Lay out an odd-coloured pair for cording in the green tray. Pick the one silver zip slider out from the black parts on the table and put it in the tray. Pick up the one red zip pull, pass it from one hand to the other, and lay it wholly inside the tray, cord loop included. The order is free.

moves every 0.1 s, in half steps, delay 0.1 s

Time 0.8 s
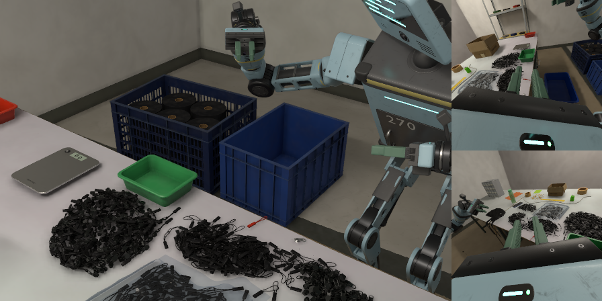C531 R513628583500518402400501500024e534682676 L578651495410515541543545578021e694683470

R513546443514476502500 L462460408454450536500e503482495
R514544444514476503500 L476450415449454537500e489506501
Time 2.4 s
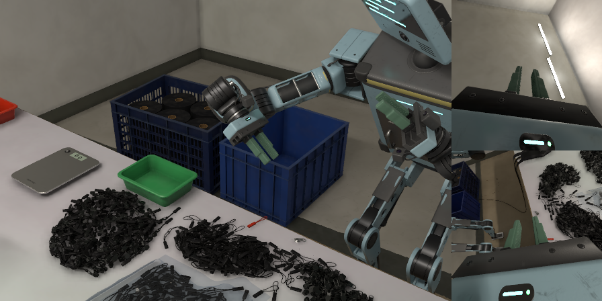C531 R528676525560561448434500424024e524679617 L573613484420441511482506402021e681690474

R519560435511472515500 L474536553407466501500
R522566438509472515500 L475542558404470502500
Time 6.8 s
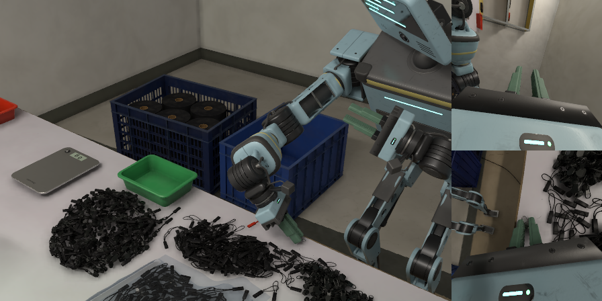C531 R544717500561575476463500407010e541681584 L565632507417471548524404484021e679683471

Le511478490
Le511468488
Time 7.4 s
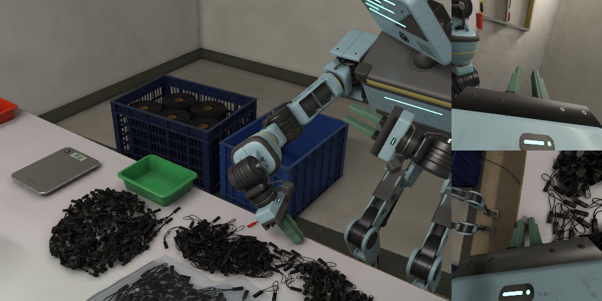C531 R543717500561575476463500407010e541681584 L565632507417471548524404484021e682676468

L500500500e508476494
Le508476494
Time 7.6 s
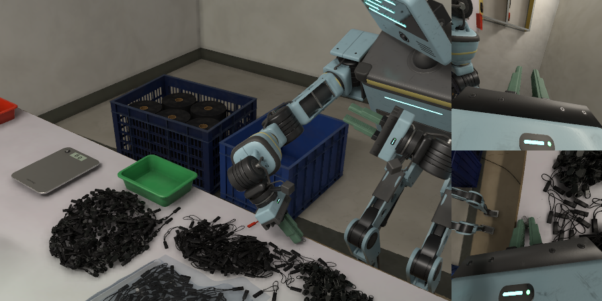C531 R544717500561575476463500407010e541680584 L565632507417471548524404484021e683673467

Le505476495
Le507480496
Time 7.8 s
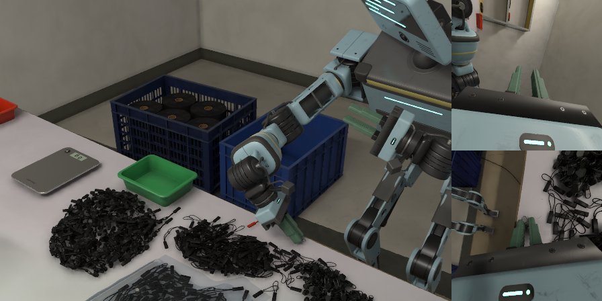C531 R544717500561575476463500407010e541681584 L565632507417472548524404484021e684671467

L500498500e503478497
Le505480497
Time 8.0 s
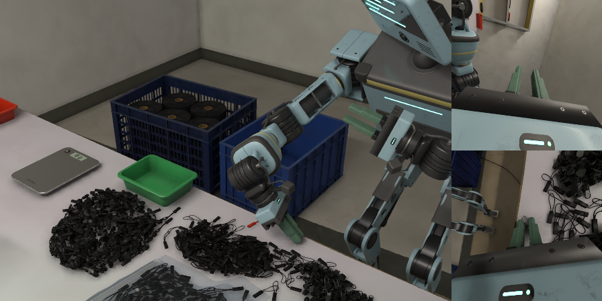C531 R544717500561575476463500407010e541681584 L565632507417472548524404484021e684668466

Le505480497
Le505478497
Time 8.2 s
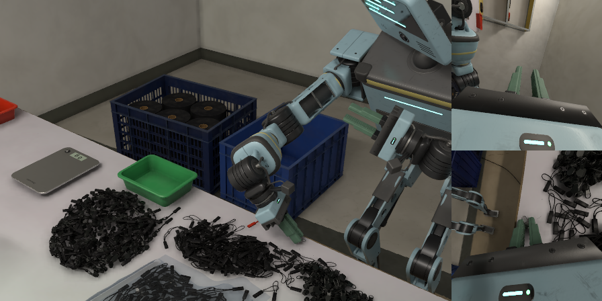C531 R543717500561575476463500407010e541680584 L565632507417472548523404484021e685666466

Le505478497
Le505476497
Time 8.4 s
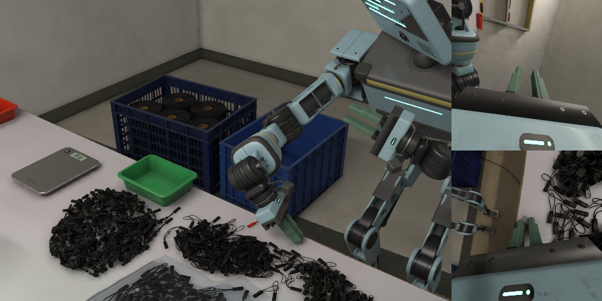C531 R544717500561575476463500407010e541680584 L565632507417472548523404484021e685664466

Le505472497
Le502472499
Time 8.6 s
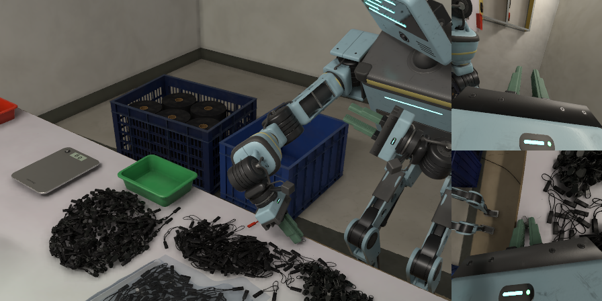C531 R544717500561575476463500407010e541681584 L565632507417472548523404484021e686661465

Le504474499
Le504468499
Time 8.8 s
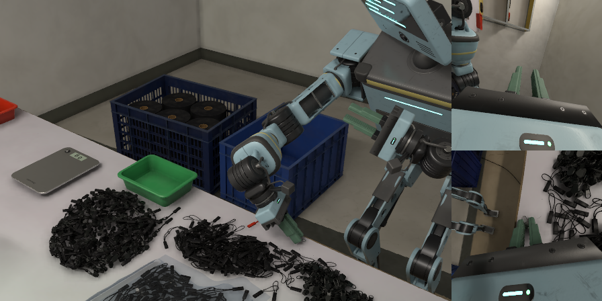C531 R544717500561575476463500407010e541681584 L565632507417472548523404484021e686658465

R498492501 L496506499498496500500e500480500
R490474506 L491516504494492500500e494502500
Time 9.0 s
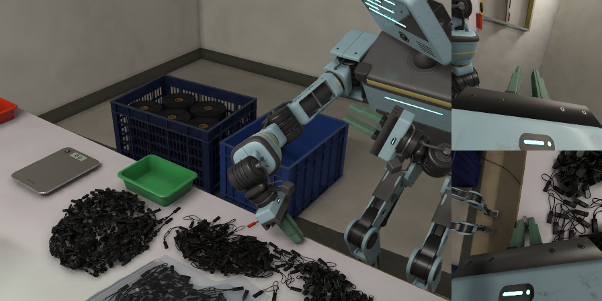C531 R544717500561575476463500407010e541681584 L565632507417472548523404484021e687655465

R483454510500502500500 L486524507488488499500e489520501
R478442515500506500500 L483530508482486497500e489530501
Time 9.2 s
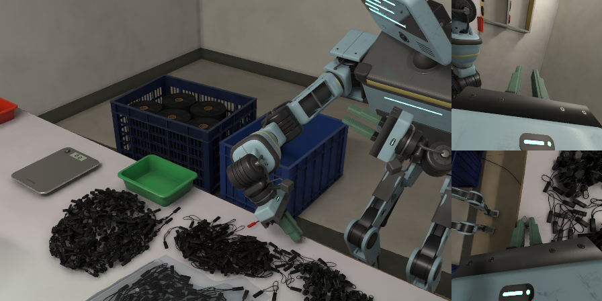C531 R543715501561575476463500407010e540680585 L564633508416473546524404487021e686655465

R465436522500514502500 L482532508476482498500
R448442532501524502500 L479536509474478497500
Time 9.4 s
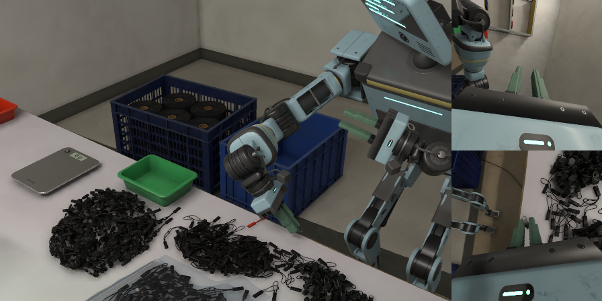C531 R540708502560575474461500408010e538677587 L563636508413476544524403494021e685658465

R438454540501530502500 L479536511472478495500
R436472541501534502500 L479538511470478494500
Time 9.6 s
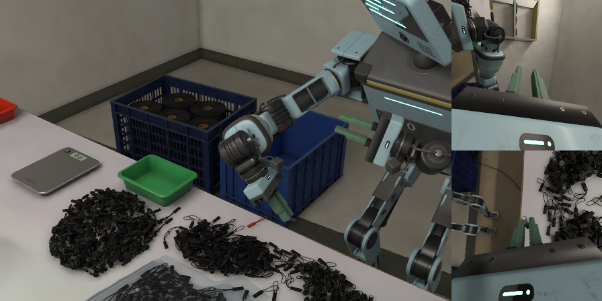C531 R535702506557576470453500412010e534676592 L560640509410481539523403506021e683664466

R433488543503536503500 L479538511470478494500
R431496542503536503500 L477538511471480493500
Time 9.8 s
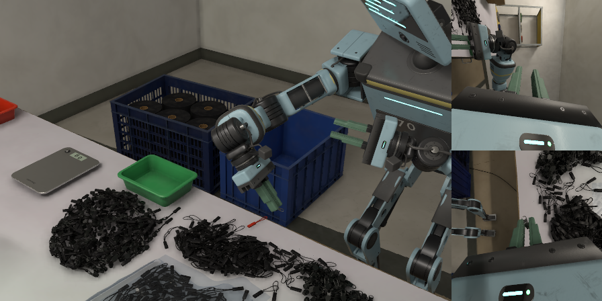C531 R528698510552577463442500418010e530677598 L558644511406487533520404519021e681669467

R431496542503536503500 L477538511471480493500
R431498544503536503500 L476540512471480491500
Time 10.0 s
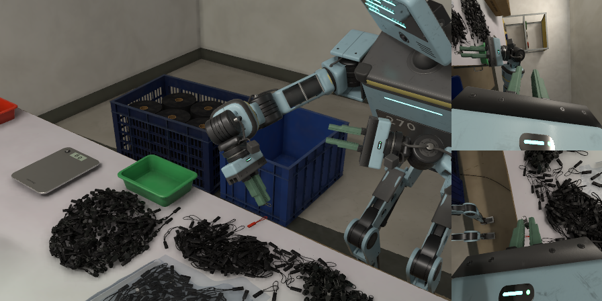C531 R520698515545578457431500427010e527677605 L556648512404493526516406531021e678672468

R431500544503536503500 L477540511472480489500
R429498542503536503500 L477540511470482488500
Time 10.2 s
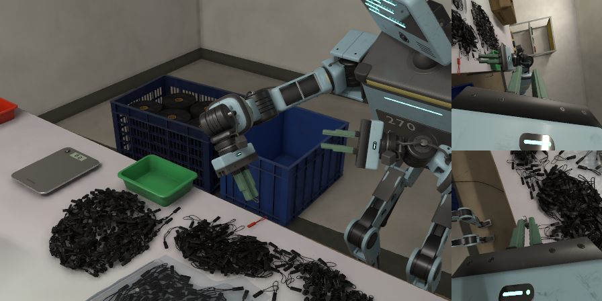C531 R513697520538579453422500437010e525677611 L553652513402498520510410542021e674674469

R431498542503536503500 L476540512471482486500
R431498544503536503500 L476540512471482484500
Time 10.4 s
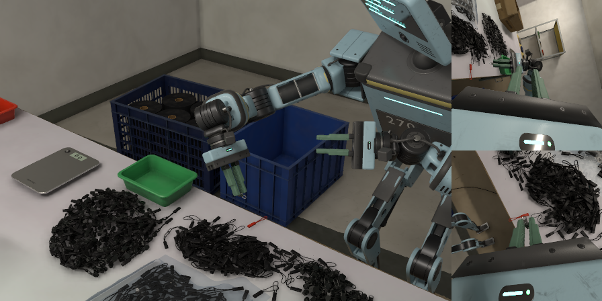C531 R505697524531580449414500449010e523677617 L551657514401504512503415552021e670674470

R429498544504536501500 L474542512471484484500
R431498544504536501500 L474544512473484483500
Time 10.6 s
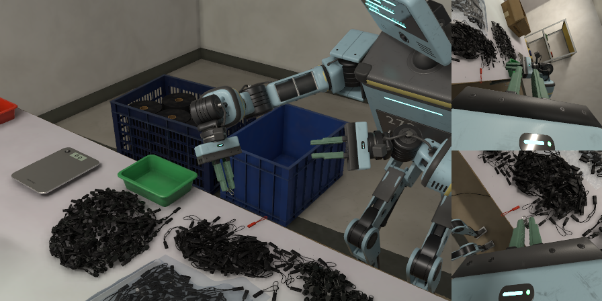C531 R497697529522581446408500461010e522677622 L548661516401511505494421561021e666673471

R431498542504536501500 L474544512473484483500
R429498544504536501500 L474544514472486480500
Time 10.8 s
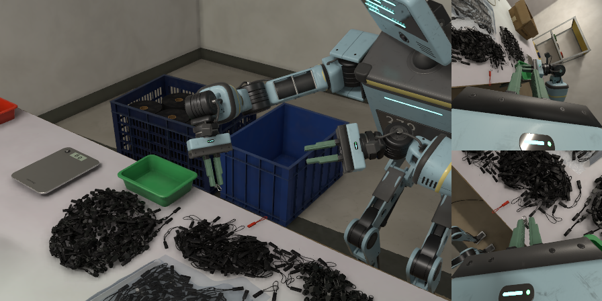C531 R490697534515582445403500474010e521676626 L545666517401517498486428568021e661671473

R428498546504536501500 L472544513473486478500
R431498544504536501500 L472544513473486477500
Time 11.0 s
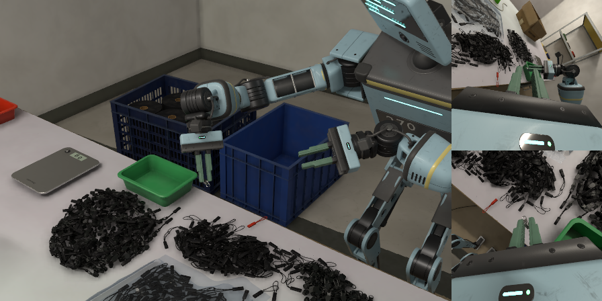C531 R480697540505583445400500491010e521675630 L542672519404525488475440576021e652668477

R431498544504538501500 L472546511475488477500
R429498544504538501500 L470548511475488475500
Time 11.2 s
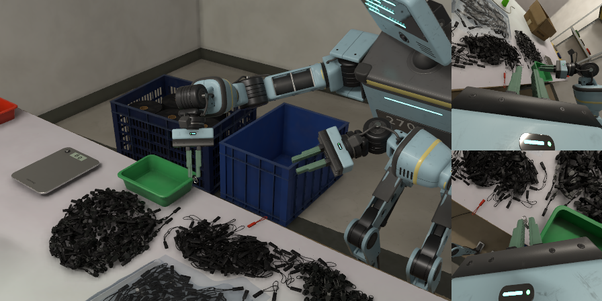C531 R473696545498584446400500504010e520673632 L538676520407531480466450580021e646666480

R426506547504534499500 L471550509478488474500
R423518550504532499500 L468550510478490472500
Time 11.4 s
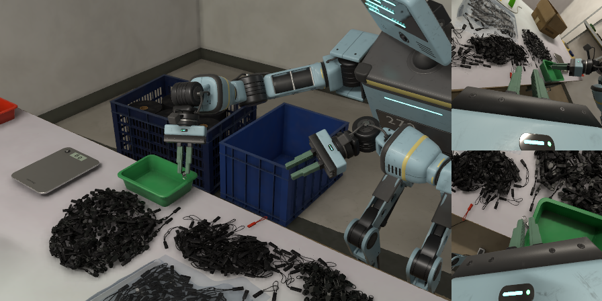C531 R465696550490585448402500518010e520672633 L535682521411538473459461582021e639664485

R433538543504526501500 L469550507481492470500
R453558529502514500500 L468552504481492470500
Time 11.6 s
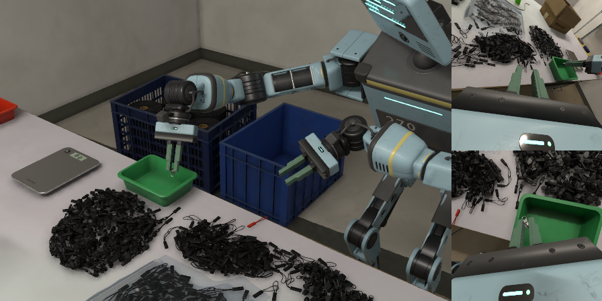C531 R458698554486585450404500527010e520671633 L533686522415543468454470583021e637663487

R475566516 L467556500483494469500
R490560508500502500500 L463562499485494469500
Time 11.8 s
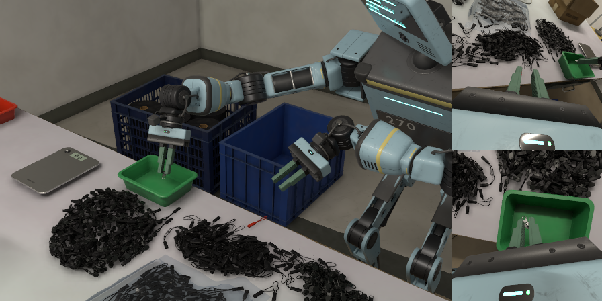C531 R453704557483586452406500533010e520673633 L529692522422550463448481584021e631662492

R498548501 L465564493488496474500
R500534500 L466564489494498484500
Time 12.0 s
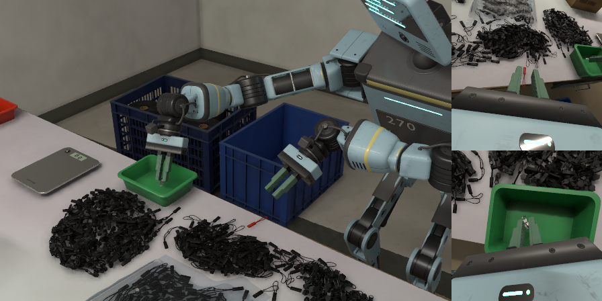C531 R452711558483586452406500534010e521675633 L525698522429556458445493583021e626662498

R500520498 L471554486498500491500
L478540488499500498500
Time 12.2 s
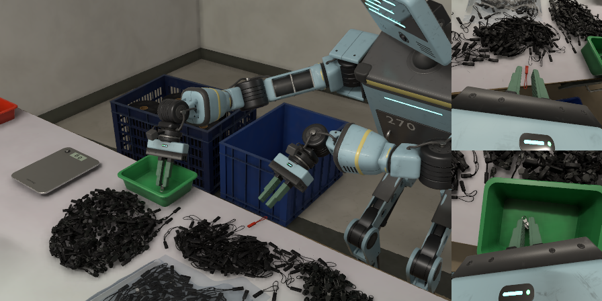C531 R452715559483586452406500534010e521677633 L521705521433560455444499583021e623664503

L488526491
L495512495
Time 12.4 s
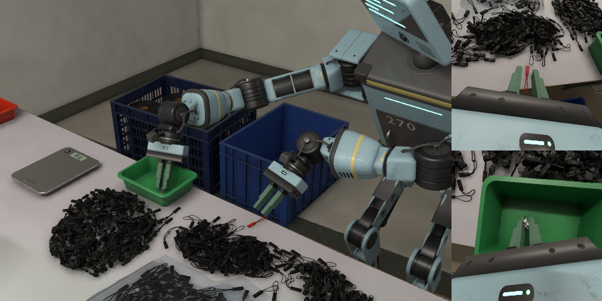C531 R452716558483586452406500534010e521677633 L519710520434560455444500583021e622667506

hold
hold
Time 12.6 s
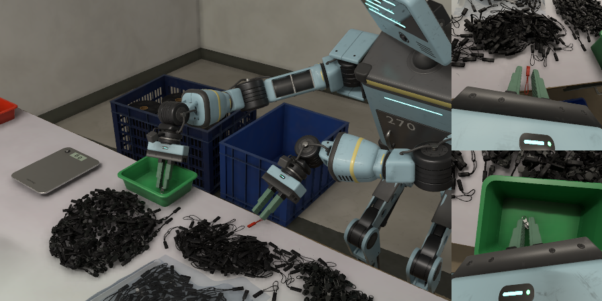C531 R452716558483586452406500534010e521677633 L518712519434560455444500583021e621668506

R500500502500500500511 L500500502
L496502501
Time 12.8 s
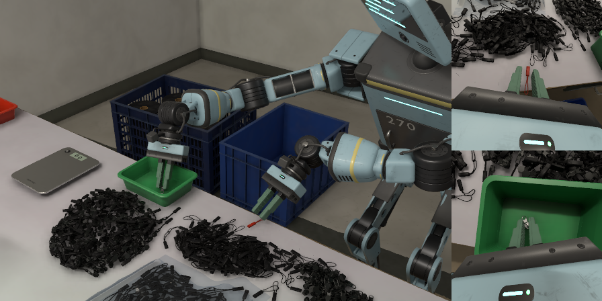C531 R452716558483586452406500534010e521677633 L518712519434560455444500583021e621668506

L494506500
L494508500
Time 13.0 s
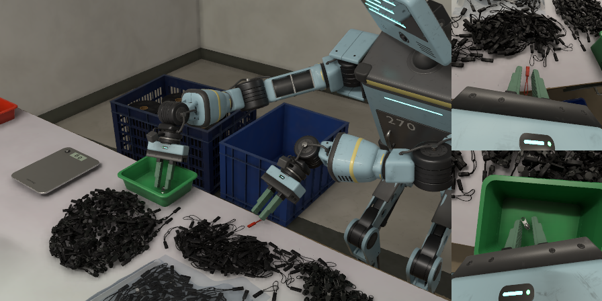C531 R452716558483586452406500534021e521677633 L517712519434560455444500583021e621668507

L494508499
L492506498
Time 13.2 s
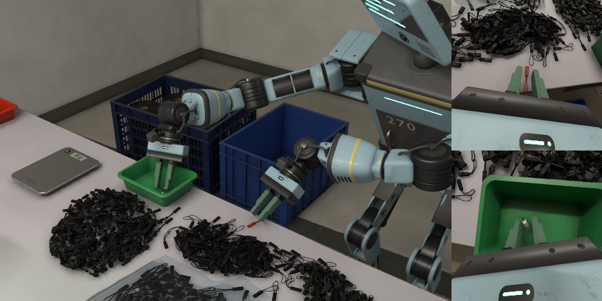C531 R452716558483586452406500534021e521677633 L517713519434560455444500583021e621668507

L492508498
L494508499
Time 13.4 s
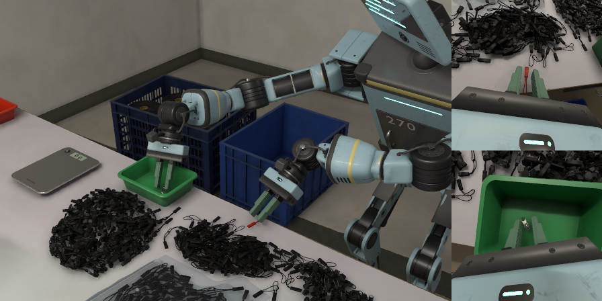C531 R452716558483586452406500534021e521677633 L516714519434560455444500583021e620669509

L494508500502500500500
L496508501
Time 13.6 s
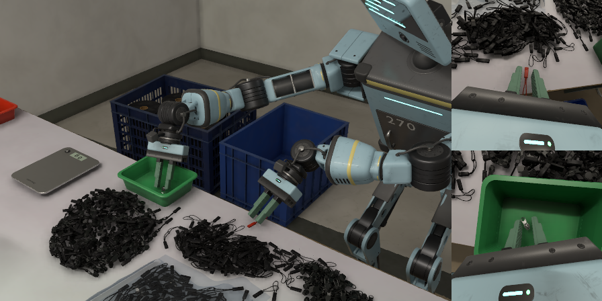C531 R452716558483586452406500534021e521677633 L515714519434560455444500583021e620669509

L496510499
L498510500
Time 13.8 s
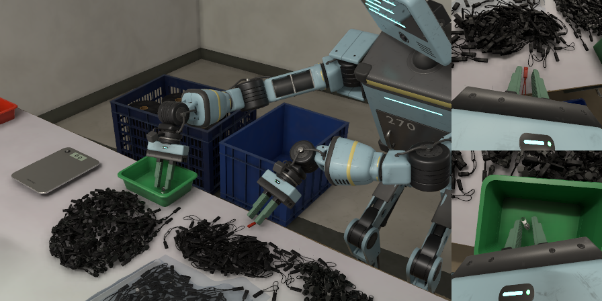C531 R452716559483586452406500534021e521677633 L515715519434560455444500583021e620670509

L500508500
L500508500
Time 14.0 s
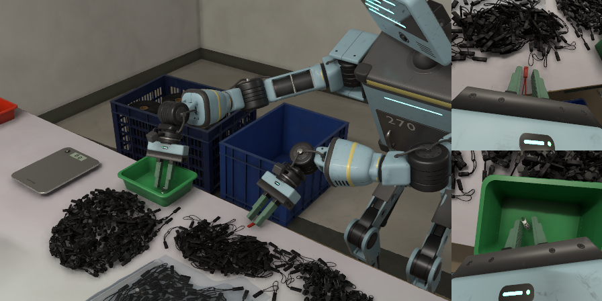C531 R451716558483586452406500534021e521677633 L515717519434560455444500583021e620670510

L500508500
L500508500
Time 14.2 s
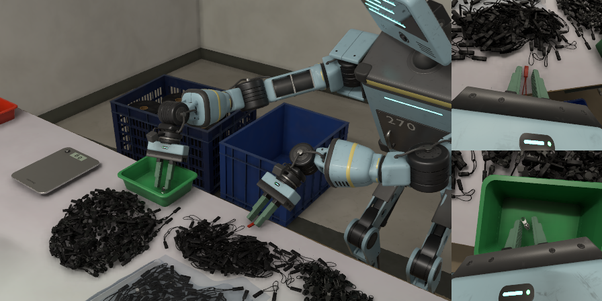C531 R452716559483586452406500534021e521677633 L515717519434560455444500583021e620671510

L500500500
hold
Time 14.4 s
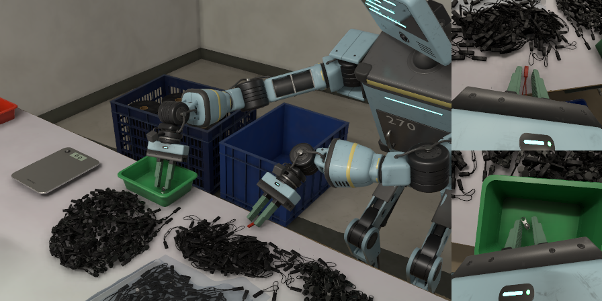C531 R452716559482586452406500534021e521677633 L515717519434560455444500583021e620671510

hold
hold
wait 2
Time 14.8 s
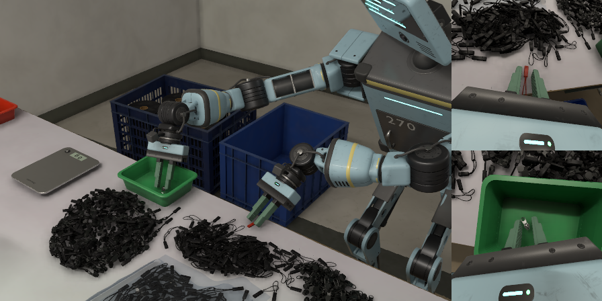C531 R452716558483586452406500534021e521677633 L515717519434560455444500583021e620671510

L500500500500500500486
hold
hold
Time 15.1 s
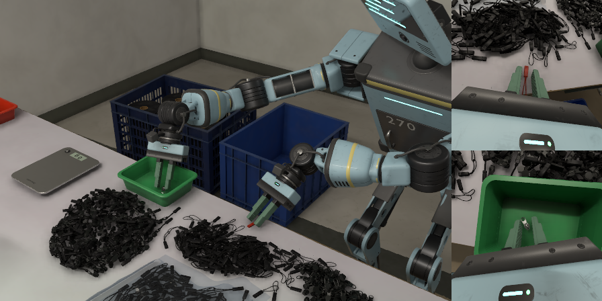C531 R452716558483586452406500534021e521677633 L515717519434560455444500583018e620671510

L498500500500500500497
hold
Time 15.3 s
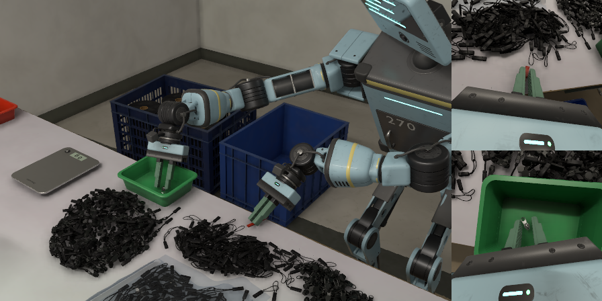C531 R452716558483586452406500534021e521677633 L515717519434560455444500583008e620671510

L500500500
hold
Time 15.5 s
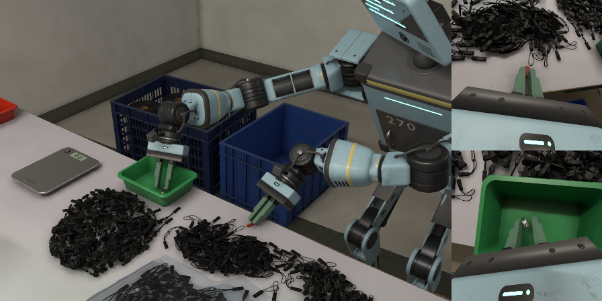C531 R452716558483586452406500534021e521677633 L515717519434560455444500583007e620671510

hold
hold
R500480502 L500492500
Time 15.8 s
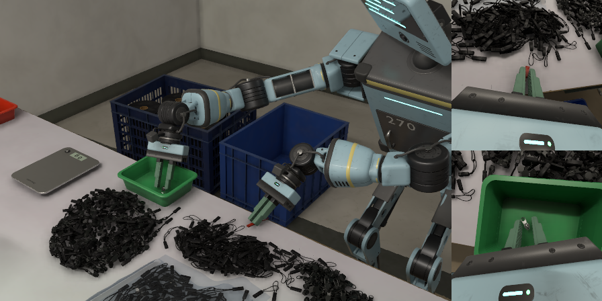C531 R452716558483586452406500534021e521677633 L515717519434560455444500583007e620671510

R501458502 L500482500
R503436505 L500474502498502500500
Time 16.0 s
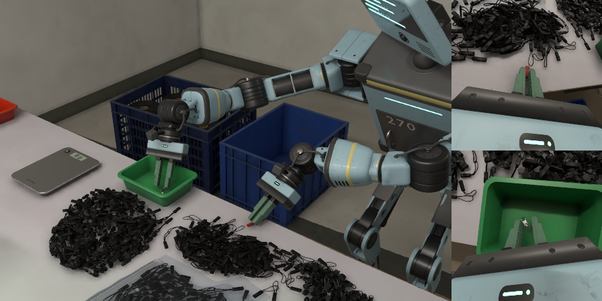C531 R451713559483586452406500534021e521676633 L515716519434560455444500583007e620671510

R505428503500496500500 L500472502496508499500
R514426495499486504500 L500476502493512496500
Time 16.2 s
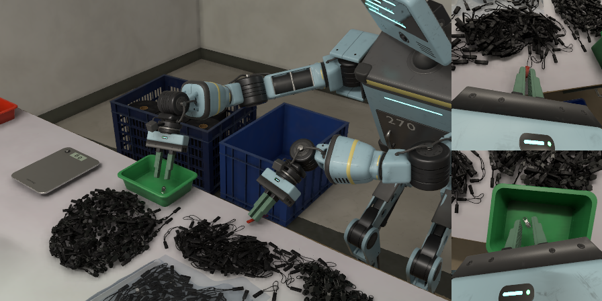C531 R452705559483586452406500534021e520674634 L514713519433560456445501583007e620669510

R524436486498474508500 L498482500491516496500
R530456481498468510500 L497484503488520497500
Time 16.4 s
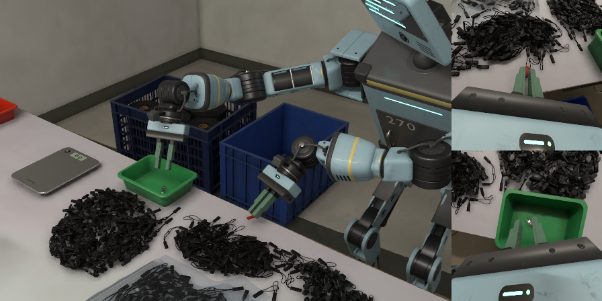C531 R454698558484585450404498527021e520671634 L514710519432560457449504586007e620667508

R532472479496466509500 L500484502488522497500
R535486476496464507500 L499482504487522495500
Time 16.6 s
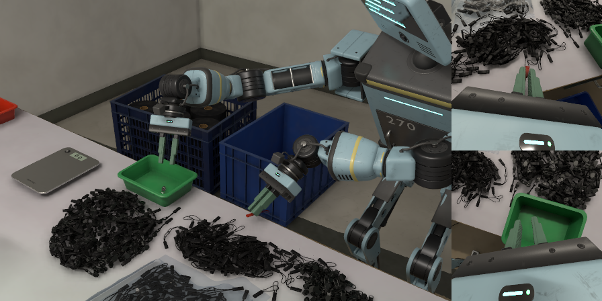C531 R457693556487584447401495515021e519669634 L514709519429558460456508590007e621666507

R535492476496464507500 L498480501487522495500
R536494474496464509500 L497482503486522497500
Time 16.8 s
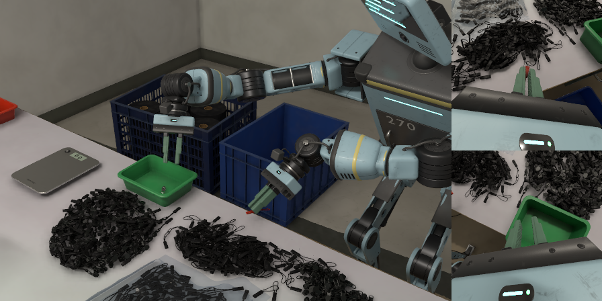C531 R461692554493583445400492501021e519669634 L514707520428558463464514592007e622664505

R536496474496466509500 L500482502486522498500
R536496474494466509500 L499482504486524497500
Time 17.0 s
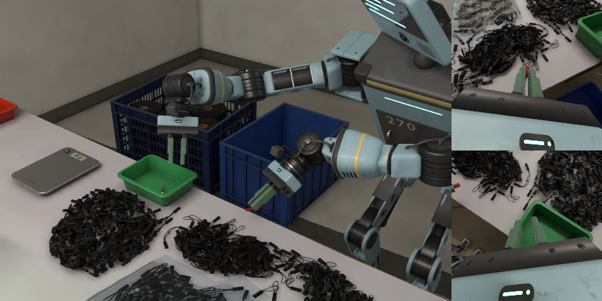C531 R465691551497582443401488488021e520670634 L514705520425557466472519594007e623662503

R536496474494466509500 L497482503486524497500
R535496476494466509500 L497482505486522498500
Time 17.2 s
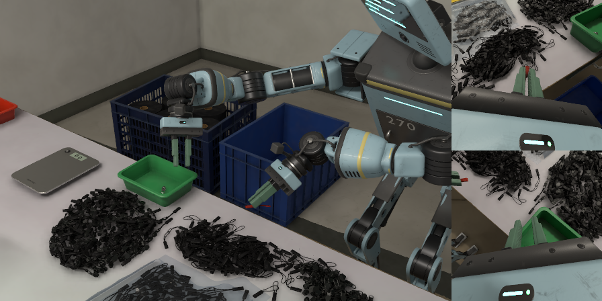C531 R469691548502580441404484476021e520671633 L514703520423556470481524595007e624660501

R537496476494464509500 L499482504486522498500
R535496476494464509500 L497480503486522498500
